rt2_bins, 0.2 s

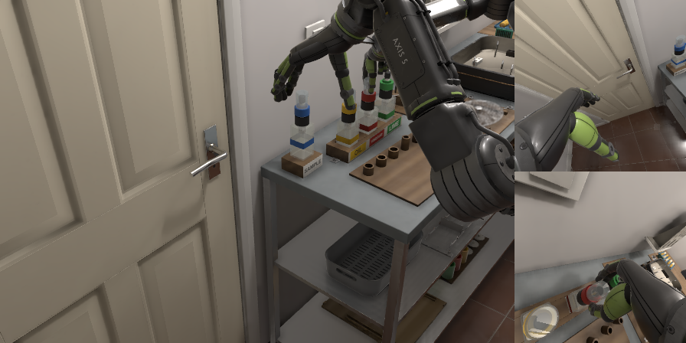R 588 -302 184, 3 1 -100, 46 -89 0, 42, tips 15 18 124, 24 75 126, 6 76 125, -10 41 60, -22 40 54. L 462 339 442, 0 0 -100, -100 0 0, 96, tips 15 12 123, 21 -106 124, 4 -106 125, -13 -107 122, -28 -104 102. Base. Camera 117 1093 831, 45 -71 -54, -86 -51 -4

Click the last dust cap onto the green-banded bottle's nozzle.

0 128 128 138 128 128 128 138 128 127 128 128 129 128 128 129 128 128 129 129 128 128 128 128 128 128 128 128 128 0 128 128 128 128 128 128 128 128 128 128 128 128 128 128 128 128 128 128
